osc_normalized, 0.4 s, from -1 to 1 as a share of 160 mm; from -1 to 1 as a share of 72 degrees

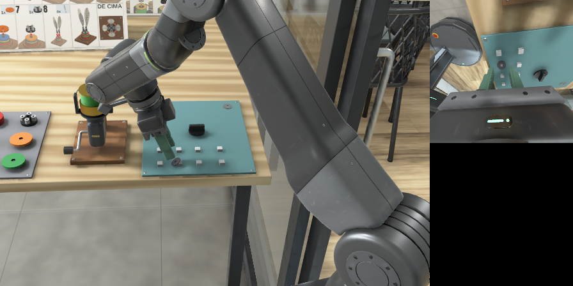R 573 192 47, -7 -34 -94, 98 -21 0, 33. Base. Camera -300 379 734, 76 -25 -60, -29 -96 4

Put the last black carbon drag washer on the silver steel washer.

[-0.003, -0.017, -0.044, -0.002, 0.001, 0.004, 0.40, 0.000, 0.000, 0.000]
